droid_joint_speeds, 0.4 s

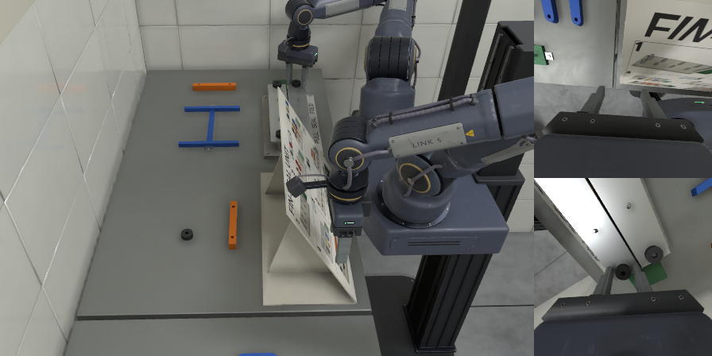R joints 107 60 95 123 -82 84 -45, 271 -430 935, 0 0 -100, 89 -46 0, 36. L joints -48 -22 -55 132 -42 66 14, 251 327 1044, 0 0 -100, 0 -100 0, 65. Torso joints 581. Base. Camera 405 976 1759, -2 -76 -65, -100 3 0

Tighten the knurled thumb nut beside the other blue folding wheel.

[-0.01, 0.09, 0.06, -0.01, -0.03, 0.11, -1.97, 0.67, 0.00, -0.01, 0.02, -0.01, 0.00, 0.02, 0.00, 0.41, -0.005, 0.000, 0.000, 0.000]
